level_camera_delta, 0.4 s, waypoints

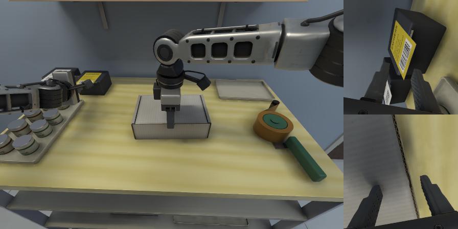R -4 317 350, -1 100 3, 0 3 -100, 58. L -376 309 541, -17 34 93, -1 94 -34, 34. Base. Head 0 41. Camera 409, 0 66 75, 100 0 0

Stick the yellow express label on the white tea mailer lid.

R528465540498499521483 L501520525500500500500 B500500500
